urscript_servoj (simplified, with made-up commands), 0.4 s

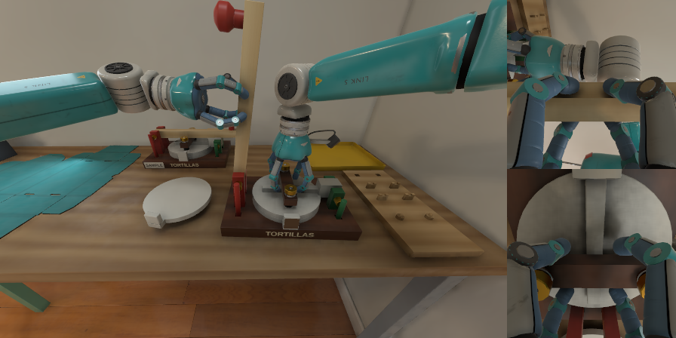R joints 79 2 -77 43 -100 78 88, 515 26 83, 0 0 -100, -84 54 0, 58, tips 0 -35 123, 36 0 123, 0 36 123, -36 0 123. L joints 33 49 -34 99 -50 42 -25, 489 128 264, 22 -97 -12, 71 7 70, 36, tips 0 24 122, 25 0 122, 0 -25 122, -25 0 122. Torso joints 560. Base. Head 14 31. Camera 164 22 327, 83 21 -52, 25 -97 0
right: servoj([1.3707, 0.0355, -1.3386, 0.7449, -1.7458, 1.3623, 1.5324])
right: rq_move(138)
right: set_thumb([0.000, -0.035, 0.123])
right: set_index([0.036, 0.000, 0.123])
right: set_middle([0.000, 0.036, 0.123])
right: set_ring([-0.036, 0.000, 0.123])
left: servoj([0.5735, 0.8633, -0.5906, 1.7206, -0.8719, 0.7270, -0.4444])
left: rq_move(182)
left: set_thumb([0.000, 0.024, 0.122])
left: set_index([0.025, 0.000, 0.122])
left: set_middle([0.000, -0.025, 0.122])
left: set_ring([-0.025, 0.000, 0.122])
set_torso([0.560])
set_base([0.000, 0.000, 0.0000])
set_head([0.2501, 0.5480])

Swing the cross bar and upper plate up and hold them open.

right: servoj([1.3713, 0.0371, -1.3385, 0.7489, -1.7464, 1.3623, 1.5356])
right: rq_move(171)
right: set_thumb([0.000, -0.026, 0.123])
right: set_index([0.028, 0.000, 0.123])
right: set_middle([0.000, 0.028, 0.123])
right: set_ring([-0.028, 0.000, 0.123])
left: servoj([0.5737, 0.8644, -0.5907, 1.7221, -0.8715, 0.7262, -0.4428])
left: rq_move(212)
left: set_thumb([0.000, 0.000, 0.108])
left: set_index([-0.010, 0.000, 0.100])
left: set_middle([0.000, 0.010, 0.100])
left: set_ring([0.010, 0.000, 0.100])
set_base([0.000, 0.000, 0.0005])
